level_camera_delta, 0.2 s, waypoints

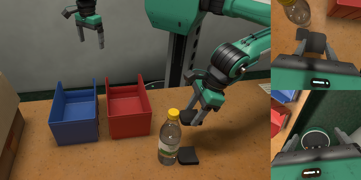R -193 389 842, 0 100 0, -81 0 59, 110. L 179 469 472, -31 95 -1, -7 -1 100, 56. Camera 607, 0 61 79, 100 1 0

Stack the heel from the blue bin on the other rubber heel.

R500500500 L514535465500500500478
